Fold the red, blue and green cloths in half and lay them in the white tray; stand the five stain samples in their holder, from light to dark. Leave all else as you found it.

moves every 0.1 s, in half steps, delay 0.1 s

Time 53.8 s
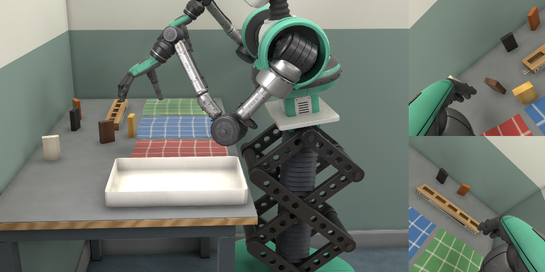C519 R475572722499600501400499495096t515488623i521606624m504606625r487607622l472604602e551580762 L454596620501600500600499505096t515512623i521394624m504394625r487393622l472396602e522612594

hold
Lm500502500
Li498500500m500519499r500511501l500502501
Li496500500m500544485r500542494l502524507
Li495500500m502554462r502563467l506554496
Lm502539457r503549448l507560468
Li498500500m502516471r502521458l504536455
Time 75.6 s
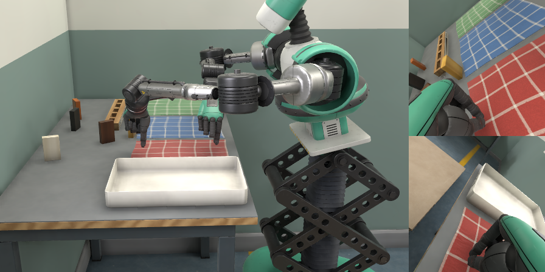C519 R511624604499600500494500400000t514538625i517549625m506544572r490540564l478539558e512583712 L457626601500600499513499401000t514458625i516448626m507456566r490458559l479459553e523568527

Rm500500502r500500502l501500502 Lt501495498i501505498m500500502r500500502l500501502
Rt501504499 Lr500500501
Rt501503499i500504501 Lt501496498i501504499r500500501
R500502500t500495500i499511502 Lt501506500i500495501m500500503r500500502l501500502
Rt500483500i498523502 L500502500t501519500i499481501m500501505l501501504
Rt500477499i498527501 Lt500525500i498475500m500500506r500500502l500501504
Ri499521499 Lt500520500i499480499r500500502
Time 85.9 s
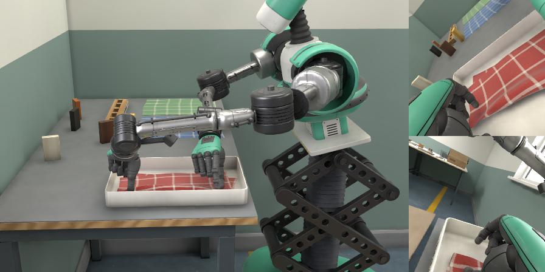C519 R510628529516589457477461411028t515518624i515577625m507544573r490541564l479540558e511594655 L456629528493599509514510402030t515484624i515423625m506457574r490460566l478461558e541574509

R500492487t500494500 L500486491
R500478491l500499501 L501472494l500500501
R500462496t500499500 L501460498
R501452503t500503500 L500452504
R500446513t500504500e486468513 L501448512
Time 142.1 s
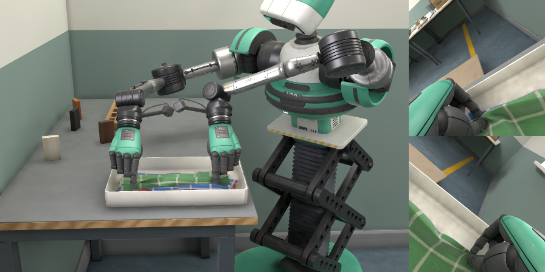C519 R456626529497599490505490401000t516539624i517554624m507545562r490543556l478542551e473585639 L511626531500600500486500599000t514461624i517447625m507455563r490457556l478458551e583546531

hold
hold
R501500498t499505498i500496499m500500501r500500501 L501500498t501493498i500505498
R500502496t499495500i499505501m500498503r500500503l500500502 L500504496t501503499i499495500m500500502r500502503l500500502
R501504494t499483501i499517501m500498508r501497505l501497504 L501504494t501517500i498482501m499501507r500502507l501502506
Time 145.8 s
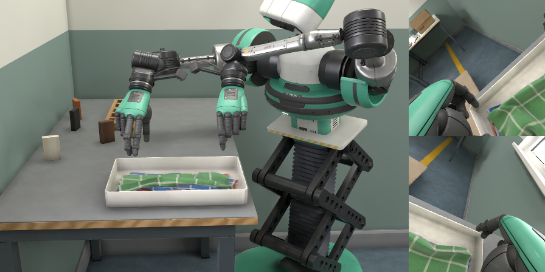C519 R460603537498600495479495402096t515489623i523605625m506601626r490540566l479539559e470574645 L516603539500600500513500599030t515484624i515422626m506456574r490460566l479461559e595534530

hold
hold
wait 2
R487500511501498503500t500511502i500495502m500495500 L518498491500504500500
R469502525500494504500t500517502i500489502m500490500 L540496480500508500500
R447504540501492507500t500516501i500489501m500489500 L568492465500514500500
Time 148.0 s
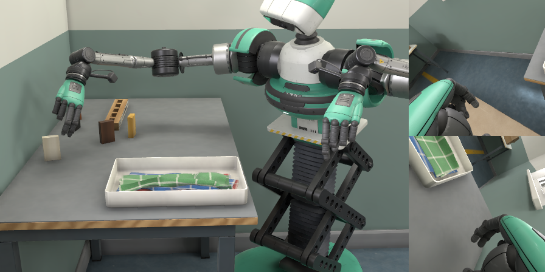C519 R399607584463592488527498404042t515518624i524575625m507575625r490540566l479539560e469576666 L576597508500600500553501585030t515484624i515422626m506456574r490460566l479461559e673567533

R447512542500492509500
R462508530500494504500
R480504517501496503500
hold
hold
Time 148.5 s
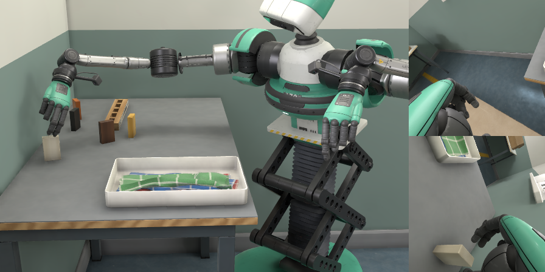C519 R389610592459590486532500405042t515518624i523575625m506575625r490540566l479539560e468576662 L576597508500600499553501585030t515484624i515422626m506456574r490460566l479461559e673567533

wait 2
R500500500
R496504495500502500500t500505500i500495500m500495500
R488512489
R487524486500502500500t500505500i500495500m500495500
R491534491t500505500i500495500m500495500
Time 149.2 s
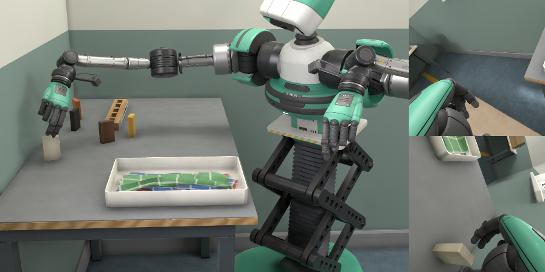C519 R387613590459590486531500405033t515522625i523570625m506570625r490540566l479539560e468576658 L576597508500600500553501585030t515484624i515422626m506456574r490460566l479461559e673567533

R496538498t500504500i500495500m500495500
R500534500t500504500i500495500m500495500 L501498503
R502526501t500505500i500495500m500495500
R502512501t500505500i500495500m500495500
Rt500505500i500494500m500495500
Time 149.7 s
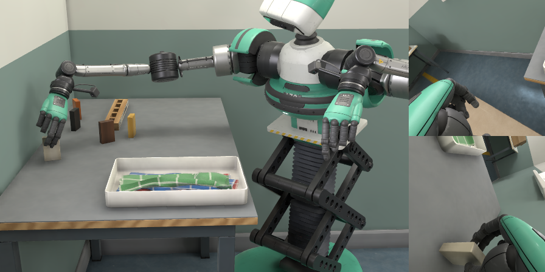C519 R387620590459590486531500405018t515529625i523562626m506562626r490540566l479539560e469579657 L576597508500600500553501585030t515484624i515422626m506456574r490460566l479461559e673567533

Rt500505500i500494500m500495500
Rt500502499i500499499m500499499
R500500500t500510497i499497498m500497498r500500499l500500499
Rt501517494i499493497m500493496r500500497l501500497
Rt502521493i499490497m500491496
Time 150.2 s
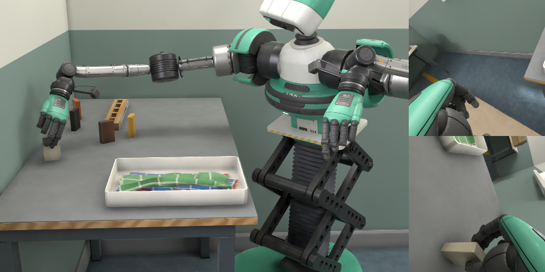C519 R387620590459590486531500405014t515531624i523560625m506561625r490540566l478539559e469579657 L576597508500600500553501585030t515484624i515422626m506456574r490460566l479461559e673567533

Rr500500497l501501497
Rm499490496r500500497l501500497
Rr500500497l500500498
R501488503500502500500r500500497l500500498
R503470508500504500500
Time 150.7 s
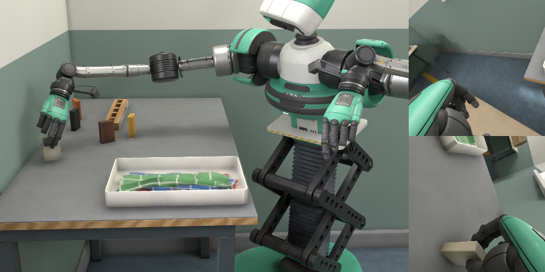C519 R387620590459590486531500405013t515532624i524560625m506560625r490540561l479539555e469579658 L576597508500600500553500585030t515484624i515422626m506456574r490460566l479461559e673567533

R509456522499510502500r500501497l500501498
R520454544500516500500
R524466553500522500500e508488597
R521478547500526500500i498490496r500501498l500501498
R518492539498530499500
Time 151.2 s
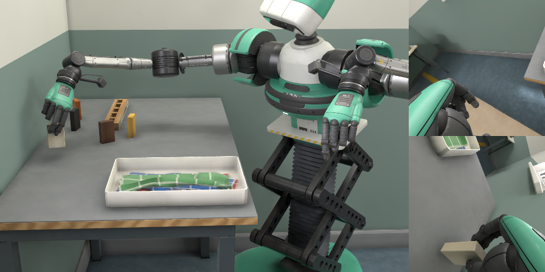C519 R390611599457590492518500402013t515532624i524560625m506560625r490541558l478541553e470576676 L576597508500600500553500585030t515484624i515422626m506456574r490460566l479461559e673567533

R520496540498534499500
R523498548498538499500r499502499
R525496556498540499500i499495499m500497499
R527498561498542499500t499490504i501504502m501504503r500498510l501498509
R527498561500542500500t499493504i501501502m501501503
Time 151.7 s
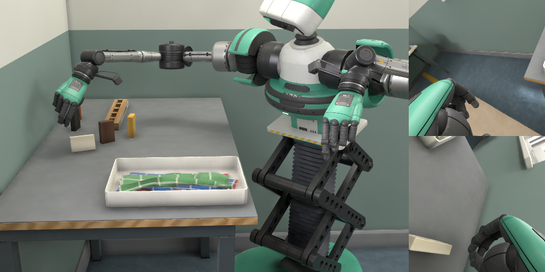C519 R396610611456590505486499401000t516545621i523554624m506552622r490543556l478541551e476573694 L576597508500600500553500585030t515484624i515422626m506456574r490460566l479461559e673567533

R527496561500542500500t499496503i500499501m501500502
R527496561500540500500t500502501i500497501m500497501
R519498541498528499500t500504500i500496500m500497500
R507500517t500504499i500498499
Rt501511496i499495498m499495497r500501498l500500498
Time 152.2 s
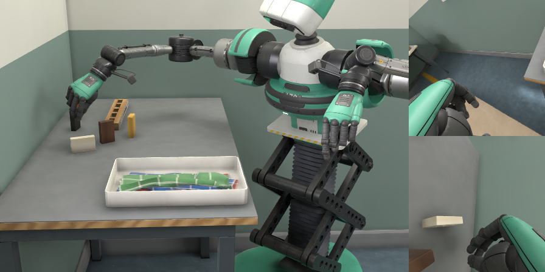C519 R402609625459590517457498410000t515541624i524552625m507551625r490540566l479539560e482570704 L576597508500600500553501585030t515484624i515422626m506456574r490460566l479461559e673567533

Rt502518493i498492497m499491496r500500497l500500497
Rt501515495i498493498m499493497r500500497l501500497
Rt500505498i499497499m500497499r500500498
R504498497500492500500t500502499i499500499m500500499
R508496493501478503500t500491500i500509500m500510500r500500501l500500501
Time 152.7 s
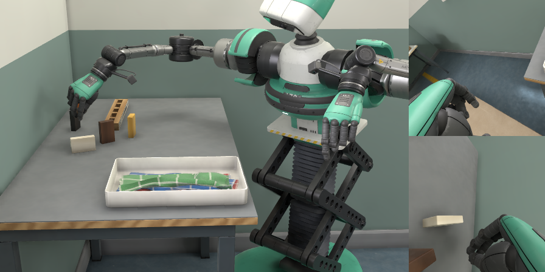C519 R402609624460590517457498410000t515543624i524551625m506550625r490540562l479539557e482570704 L576597508500600500553501585030t515484624i515422626m506456574r490460566l479461559e673567533

R510494489501466503500t500482501i502517501m500516501r500500502l500500502
R512494486500462504500t500479501i501517501m500520501
R512494486501462503500i500512500r500500502l500500502
R514494487501462503500r500500502
R513494489501462503500
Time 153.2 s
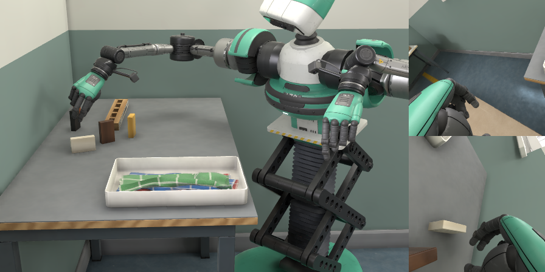C519 R404608621454589505485498401034t515522624i524571625m506572625r490540565l479539559e482569705 L576597508500600500553501585030t515484624i515422626m506456574r490460566l479461559e673567533

R511496488501462503500
R511496488501462503500
R511498488501462503500
R509500491501462503500
R507502490501462503500
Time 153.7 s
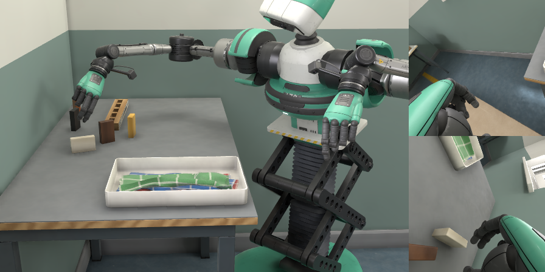C519 R407607617452587490519499402036t515521624i524572625m506573625r490540566l479539560e481570703 L576597508500600500553501585030t515484624i515422626m506456574r490460566l479461559e673567533

R510508485499468502500
R516518477500480500500
R520526474
R519532476
R513526484
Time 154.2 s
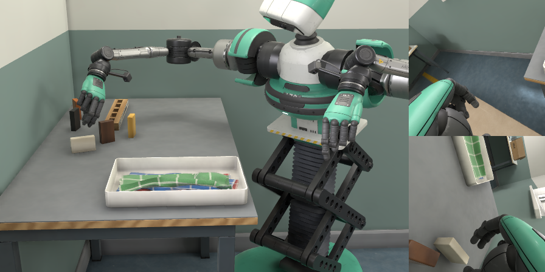C519 R411611612454587481537500407036t515521624i524572625m506573625r490540566l479539560e479572700 L576597508500600500553500585030t515484624i515422626m506456574r490460566l479461559e673567533

hold
hold
hold
R496516495
R490534493
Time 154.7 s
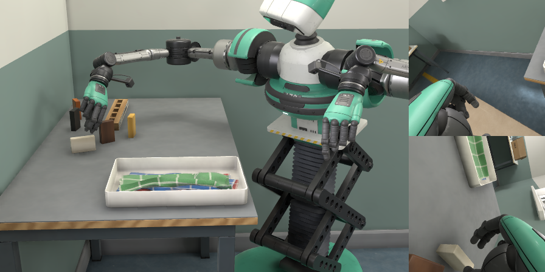C519 R411616610454587482537500407036t515521624i524572625m506573625r490540566l479539560e479572700 L576597508500600500553501585030t515484624i515422626m506456574r490460566l479461559e673567533

R491548491500498500500
R492548494
R497544496
R500536500
R502522501
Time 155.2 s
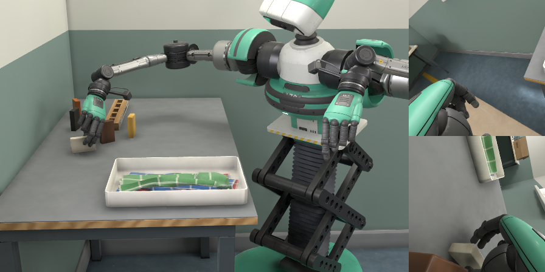C519 R410626609454587481538500407036t515521624i524572625m506573625r490540566l479539560e478575697 L576597508500600500553501585030t515484624i515422626m506456574r490460566l479461559e673567533

hold
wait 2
Rt500506500i500495500m500495500
hold
Ri500495500m500495500
Rt500504500i500495500m500494500
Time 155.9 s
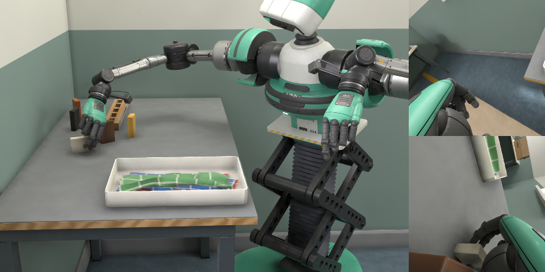C519 R410627609454587481538500407027t515526624i524568625m506568626r490540566l479539560e478575697 L576597508500600500553501585030t515484624i515422626m506456574r490460566l479461559e673567533

Rt500504500i500495500m500495500
Rt500504500i500495500m500494500
Rt500504500i500495500m500494500
Rt500504500i500495500m500494500
Rt499500500i500494500m500499500
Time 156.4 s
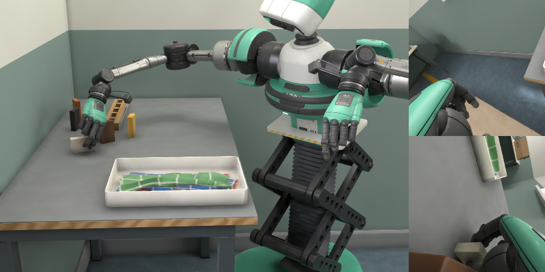C519 R410627609454587481538500407015t516530625i524560626m506560626r490540566l479539560e478575697 L576597508500600500553501585030t515484624i515422626m506456574r490460566l479461559e673567533

Rt500508498i499497499m500497498r500500499l500500499
Rt501517494i498495497m500494496r500500497l500500497
Rt502523492i498492496m499491495
Rt502521493m499490496r500500497l501500497
Ri498490497r500500497
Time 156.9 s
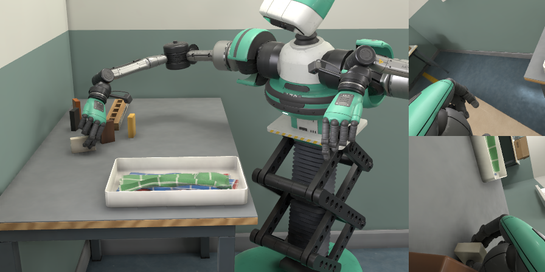C519 R410627609454587481538500407013t515532624i524560625m506560625r490540563l479539557e478575697 L576597508500600500553500585030t515484624i515422626m506456574r490460566l479461559e673567533

Rr500500497l501501498
Rr500500497l500500498
hold
R500488500499502497500r500501497l500500498
R498468499498506495500
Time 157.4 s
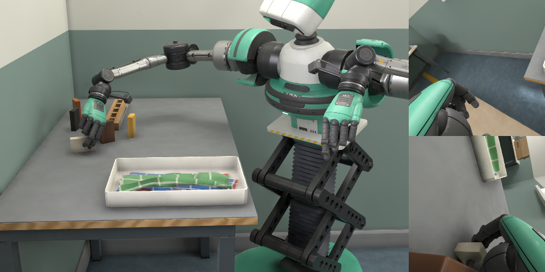C519 R410627609454587481537500407013t515532624i523559626m506559626r491540559l479540553e478575697 L576597508500600500553500585030t515484624i515422626m506456574r490460566l479461559e673567533

R498446499497510489500
R497430501495510484500r499501499l500501499
R497430501494512481500
R496438500494514481500
R496456500493516478500r500501499l500501499
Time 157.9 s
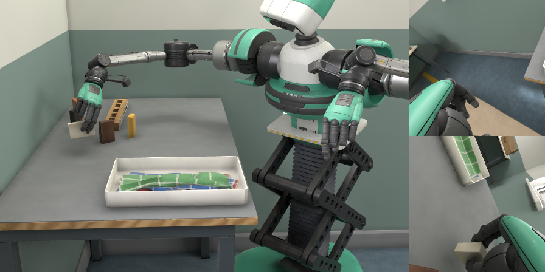C519 R409612609464592481527491404013t515532624i523559626m506559626r490541557l478541552e477574696 L576597508500600500553501585030t515484624i515422626m506456574r490460566l479461559e673567533

R493474501491518473500
R493490501491520470500
R493498501490522468500e496498491
R492500503490522468500
R492500503490522468500
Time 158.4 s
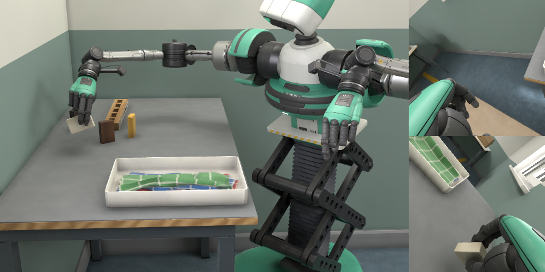C519 R408609609486596477506478403013t515532624i523559626m506559626r490542556l478542551e476574693 L576597508500600500553500585030t515484624i515422626m506456574r490460566l479461559e673567533

R494502503490522468500
R493502501490522468500
R492502503492522469500
R494502503492522469500
R494502503489524469500
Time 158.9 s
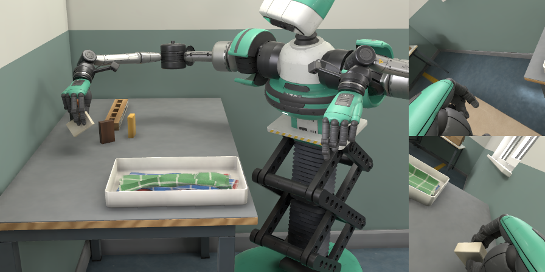C519 R407609609509595469480471406013t515532624i523559626m506559626r490542556l478542551e475575691 L576597508500600500553501585030t515484624i515422626m506456574r490460566l479461559e673567533

R494502503489524469500
R494502503490522468500
R494502503492522469500
R495504502492522469500
R494502503490522468500
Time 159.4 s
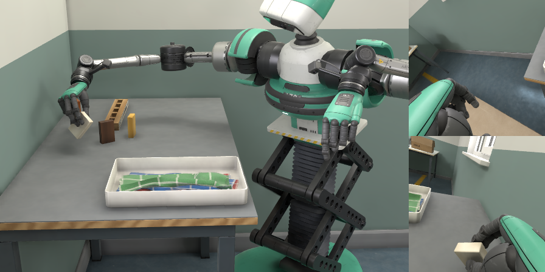C519 R407610609527586457454473415013t515532624i523559626m506559626r490542556l478542551e475576691 L576597508500600500553500585030t515484624i515422626m506456574r490460566l479461559e673567533

R494504503490522468500t501520493r500501500
R494504503489522469500
R494504503489522469500
R495504504490522468500
R496504503490522468500
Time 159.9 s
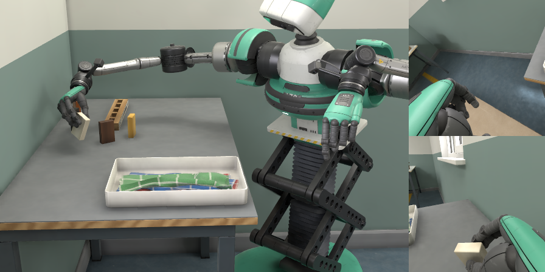C519 R405610610540571443433481429012t515532624i523559625m506559626r490543556l478542551e475578692 L576597508500600500553500585030t515484624i515422626m506456574r490460566l479461559e673567533

R496504503492522469500
R496504503492522469500
R497506505490522468500
R498512504490520472500
R498522504492514480500
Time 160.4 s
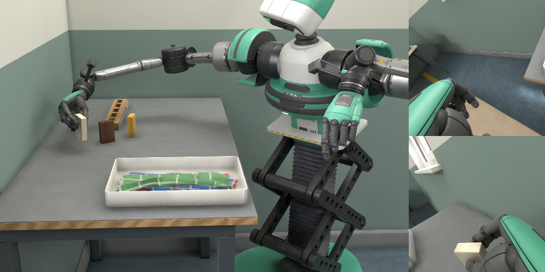C519 R405612610546552428417497445012t515532624i523559625m506559626r490543556l478542551e477578694 L576597508500600500553501585030t515484624i515422626m506456574r490460566l479461559e673567533

R499532502497508489500
R500540500
R501534498501500498500
R500518500
R499504502500500500500
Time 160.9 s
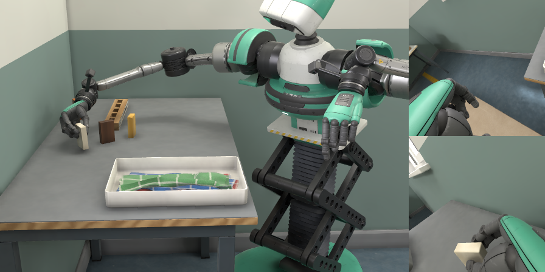C519 R404619610546550427415500447012t515532624i523559625m506559626r490543556l478542551e476581693 L576597508500600500553500585030t515484624i515422626m506456574r490460566l479461559e673567533

hold
hold
R500502500
R500508500
R500510500
R502508501
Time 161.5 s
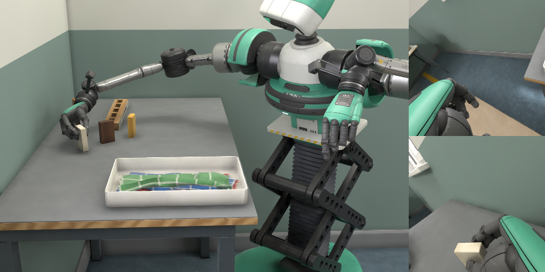C519 R404621610546550427415500447012t515532624i523559625m506559626r490543556l478542551e476581693 L576597508500600500553500585030t515484624i515422626m506456574r490460566l479461559e673567533

R502504501
R500502500
hold
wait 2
Rt500510497i499495498m500495498
Rt499500500i500499500m500499500
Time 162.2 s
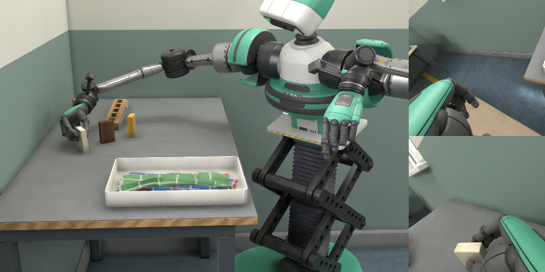C519 R404621610546550427415500447013t515532624i523559625m506559626r490543556l478542551e476582693 L576597508500600500553501585030t515484624i515422626m506456574r490460566l479461559e673567533

Rt500499500i500501500m500501500
Rt500499500i500502500m500502500
Rt500499500i500503500m500503500
Rt500498500i500503500m500503500
Rt500493500i500509500m500509500r500498503l501498502
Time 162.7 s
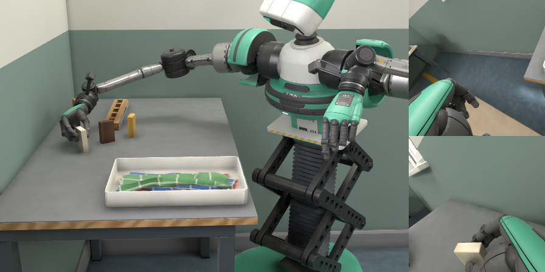C519 R404621610546550427415500447018t515529624i523562626m506562626r490543556l478542551e476582693 L576597508500600500553500585030t515484624i515422626m506456574r490460566l479461559e673567533

Rt500491500i500510500m500510500r500497504l501497503
Rt500494500i500507500r500498506l500499504
Rt500498500l500499503
hold
Rr500500502l500500502
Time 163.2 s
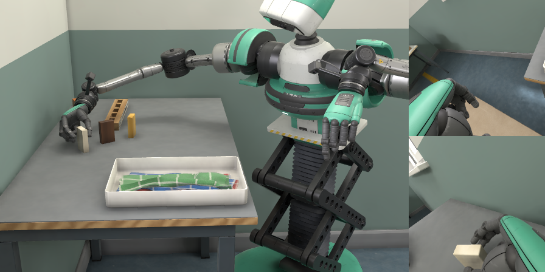C519 R404621610546550427415500447036t515521625i523572626m506573626r490540563l478539556e476582693 L576597508500600500553501585030t515484624i515422626m506456574r490460566l479461559e673567533

Rr500500502l500500502
Rr500500502
Rr500500502l501500502
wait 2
R496486507l500500501e503506504
R493470514e503504506
R487456520
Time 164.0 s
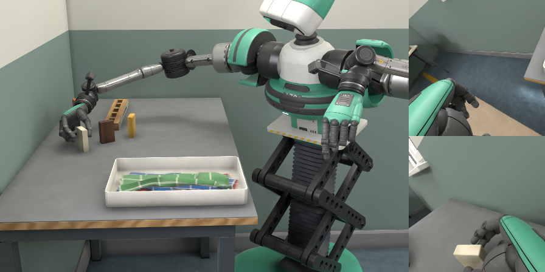C519 R404620611546550427415500447036t515521625i523572626m506573626r490540566l479539559e477582693 L576597508500600500553500585030t515484624i515422626m506456574r490460566l479461559e673568533

R487448520
R488452519
R490462515
R493478510
hold
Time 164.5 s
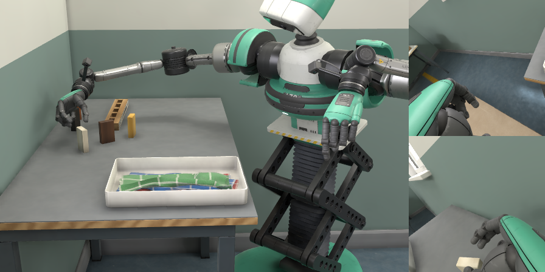C519 R401609615546550427415500447036t515521625i523572626m506573626r490540566l479539560e477580694 L576597508500600500553501585030t515484624i515422626m506456574r490460566l479461559e673568533

hold
hold
R505498496512498508500t500497500i500503500m500503500
R507498490523498516500
R506494488529496522500
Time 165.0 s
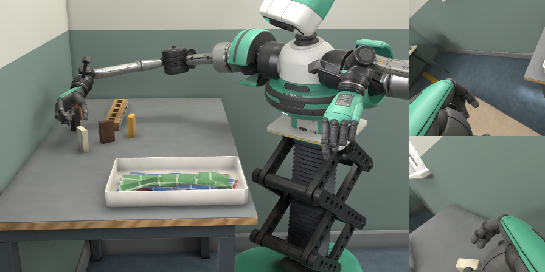C519 R401609615544558431416500446040t515519625i523574626m506575626r490540566l479539560e477578695 L576597508500600500553500585030t515484624i515422626m506456574r490460566l479461559e673568533

R506496488529496522500m500500499
R506496488531496523500
R506498488531496523500
R507496486531496523500
R507498486532496521500
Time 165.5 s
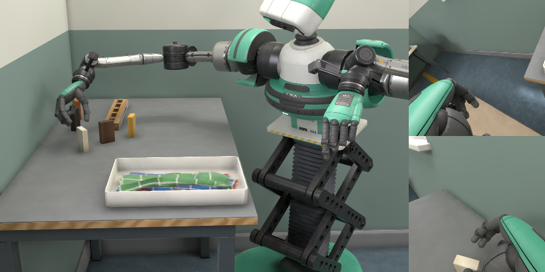C519 R403609612532581451418498443042t515518625i523575626m506575625r490540566l479539560e477576695 L576597508500600500553501585030t515484624i515422626m506456574r490460566l479461559e673568533

R507498486532496521500
R507498486531496523500
R509498487531496523500
R509498487531496523500
R507498486529496522500
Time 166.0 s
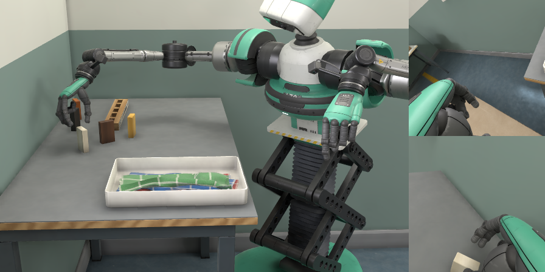C519 R404609610516596477420499440042t515518625i523575626m506575625r490540566l479539560e476575693 L576597508500600500553501585030t515484624i515422626m506456574r490460566l479461559e673568533

R508500484529496522500
R507500486529498522500
R508500488528498519500
R504500493516498513500
R502500496506498505500
